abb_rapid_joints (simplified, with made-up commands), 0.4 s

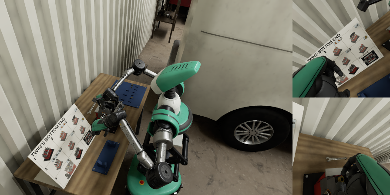R joints 117 5 -103 88 76 -97 116, 515 44 182, 0 -1 -100, 80 -60 0, 9, tips 18 29 108, 18 62 108, 6 45 63, -10 43 56, -22 42 51. L joints 103 101 -65 134 90 -81 33, 381 341 281, 0 1 -100, -100 1 0, 22, tips 15 -21 124, 15 -72 125, 6 -43 74, -10 -40 66, -21 -39 60. Torso joints 229. Base. Camera 95 935 1112, 9 -77 -63, -96 -23 14
T_ROB_R: MoveAbsJ [116.9,5.0,-102.9,87.6,76.2,-97.3,116.4], v10, fine, tool0;
T_ROB_R: g_MoveTo 9.2;
T_ROB_R: Set_thumb [18.4,29.0,107.6];
T_ROB_R: Set_index [17.8,61.7,108.2];
T_ROB_R: Set_middle [6.3,44.8,63.0];
T_ROB_R: Set_ring [-10.2,42.8,56.0];
T_ROB_R: Set_little [-21.9,41.9,50.6];
T_ROB_L: MoveAbsJ [103.1,101.1,-64.8,134.0,90.0,-81.5,33.4], v10, fine, tool0;
T_ROB_L: g_MoveTo 22.2;
T_ROB_L: Set_thumb [15.4,-20.7,123.8];
T_ROB_L: Set_index [15.3,-72.5,125.2];
T_ROB_L: Set_middle [6.2,-43.4,74.1];
T_ROB_L: Set_ring [-10.0,-39.8,66.0];
T_ROB_L: Set_little [-21.3,-38.8,59.8];
Set_torso [228.7];
Set_base [0.0,0.0,0.0];

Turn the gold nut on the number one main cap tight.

T_ROB_R: MoveAbsJ [114.8,23.9,-100.4,103.1,69.7,-66.7,68.8], v200, fine, tool0;
T_ROB_R: g_MoveTo 8.3;
T_ROB_R: Set_thumb [17.4,30.9,106.2];
T_ROB_R: Set_index [17.9,63.2,108.1];
T_ROB_R: Set_middle [6.3,44.0,72.4];
T_ROB_R: Set_ring [-10.3,40.8,62.0];
T_ROB_R: Set_little [-20.9,39.7,58.1];
T_ROB_L: MoveAbsJ [103.0,101.1,-64.9,134.0,90.0,-81.4,33.4], v10, fine, tool0;
T_ROB_L: Set_thumb [15.5,-20.7,123.8];
T_ROB_L: Set_index [15.2,-72.9,125.1];
T_ROB_L: Set_middle [6.0,-43.6,73.4];
T_ROB_L: Set_ring [-10.0,-39.7,66.0];
T_ROB_L: Set_little [-21.0,-38.8,59.9];
Set_base [-0.1,0.0,0.0];
